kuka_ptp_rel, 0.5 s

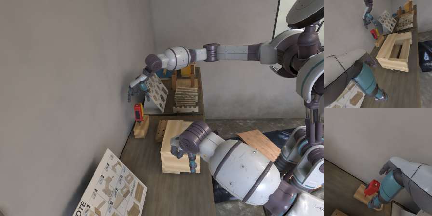R joints 92 43 -77 84 60 -64 42, 873 -217 1107, 0 5 -100, 100 4 0, 70, tips 22 -2 154, 22 122 155, 8 54 93. L joints 42 63 -26 117 83 -68 -12, 579 281 1065, -3 -7 -100, -64 76 -3, 67, tips 22 3 153, 22 -115 155, 9 -55 94. Torso joints 544. Base. Camera 536 945 1704, 14 -86 -49, -99 -11 -9

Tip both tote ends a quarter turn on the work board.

R: PTP_REL {A1 -4.11, A2 9.76, A3 2.16, A4 14.64, A5 1.18, A6 4.55, A7 8.80}
R: GRIP(42.9)
R: SET_thumb({thumb_x 0.2, thumb_y 15.1, thumb_z 0.1})
R: SET_index({index_x 0.1, index_y -17.4, index_z 0.0})
L: PTP_REL {A1 -4.48, A2 -3.01, A3 0.49, A4 -0.82, A5 -6.12, A6 6.84, A7 14.19}
L: GRIP(42.3)
L: SET_thumb({thumb_x 0.1, thumb_y -13.9, thumb_z 0.0})
L: SET_index({index_x 0.1, index_y 10.3, index_z 0.2})
